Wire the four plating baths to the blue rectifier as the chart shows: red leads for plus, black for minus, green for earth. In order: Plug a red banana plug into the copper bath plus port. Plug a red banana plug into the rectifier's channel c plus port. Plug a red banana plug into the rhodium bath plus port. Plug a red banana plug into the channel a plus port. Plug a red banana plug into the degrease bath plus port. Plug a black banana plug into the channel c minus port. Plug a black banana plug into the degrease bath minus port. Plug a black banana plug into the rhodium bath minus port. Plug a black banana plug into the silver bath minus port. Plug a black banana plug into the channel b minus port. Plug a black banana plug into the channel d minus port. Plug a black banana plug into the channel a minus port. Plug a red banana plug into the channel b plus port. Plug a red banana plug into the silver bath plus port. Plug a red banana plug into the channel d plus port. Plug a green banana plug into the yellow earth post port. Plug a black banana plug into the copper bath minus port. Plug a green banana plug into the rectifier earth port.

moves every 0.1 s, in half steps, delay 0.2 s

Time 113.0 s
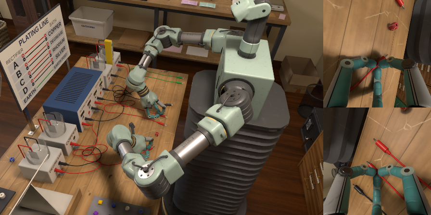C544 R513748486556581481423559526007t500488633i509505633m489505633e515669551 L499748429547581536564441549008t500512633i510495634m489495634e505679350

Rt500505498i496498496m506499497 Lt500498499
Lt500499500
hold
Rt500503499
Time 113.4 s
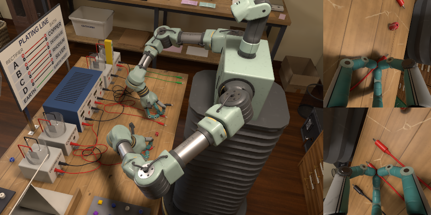C544 R513748486555581481423559526007t500488632i509504632m488505632e515670551 L498748429547581536564441549006t500511631i510496632m489496632e505679350

hold
R505502503 L505498503500502500500
R505492503500498500500 L504490502500504500500
R503482506499490502500 L503478504499514502500
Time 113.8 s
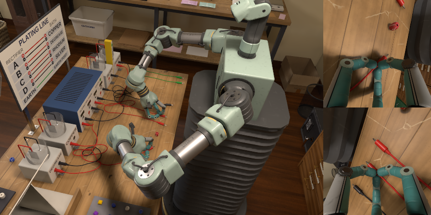C544 R513748486555581481423559526006t500489630i509504632m489504632e515670551 L498748429547581536564441549006t500511631i510496632m489496632e505679350

R499470511502478505500t500501501i495498497m506499497 L497466505497530505500i494501497m507501497
R494462520501466512500i494498496m507498496 L492458507494548512500t500498500i493501496m507502496
R490460531504454518500t500501500i493498496e490464493 L485456508490564519500i493502496
R488460545502442526500 L478456504489578530500t500496498i492504495m507503495
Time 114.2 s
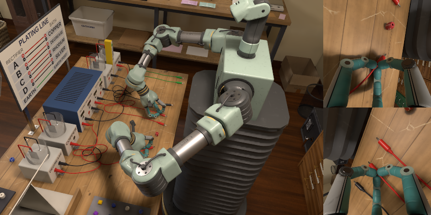C544 R513746487556581484422558522005t500490631i509504632m490505632e515668550 L498746429549581532568442544005t500511631i509496632m490495632e504678351

R484460561500432534500m507498496 L470458500491588538500t500496497i491504494m508504494
R480460577495424540500 L464460495494596542500t500495497i491505494m509504494
R477462592492420541500i492499495 L459462492501600541500
R474464601489416537500 L454466489506602537500t500497499
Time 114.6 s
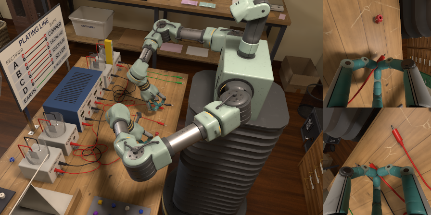C544 R510740494547588500412547497004t500490631i509504632m490505632e514661551 L495739429544589509588455515004t500510631i509496632m490495632e496672360

R470466609488414532500m507498495 L450468487509604530500e493498514
R465470610488410523500t500503498i493497496m507497496 L445472489509606523500i491504493m510504494e495506513
R462474611490410515500 L445476494507608513500t500497499e493510517
R459478605495408506500t500504498i492496495m508496495 L442478503502608505500e486512536
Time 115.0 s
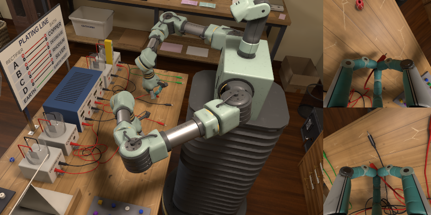C544 R504734512520597512418523448004t500490631i509504632m490505632e521657564 L485733426521597491586477454002t500507629i509497632m491496632e493667365

R455480598503406499500t500504498i491496494m509496494 L442482512496608500500
R451484585512406495500t500504498i490496493m510496493 L442486524487608495500
R448488570522408493500e499516497 L445490537480608494500
R445492553528410494500 L449492550472606497500
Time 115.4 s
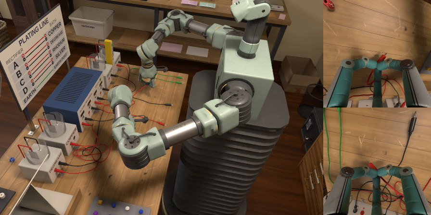C544 R498731528510598515449518416002t500492630i508503632m490504632e531658575 L476731426510598484550481416002t500507630i509497632m491496633e491669369

R444496538535412498500 L451494563468604501500
R441498526538412502500 L452498574465602507500
R440502516539414507500 L455502582465602511500e483508620
R439504509538414513500 L457506590465602515500e492516606
